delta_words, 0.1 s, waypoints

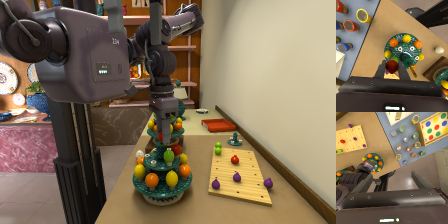R -47 -62 313, 0 100 0, -40 0 -92, 110. L -17 192 460, 1 100 0, -39 0 92, 32. Base. Camera 1290, -1 25 97, 100 2 0

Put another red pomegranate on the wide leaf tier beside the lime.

R right 1 tipaway 0 L left 38 down 19 away 16 cw 2 tipleft 1 close 32 B500500500
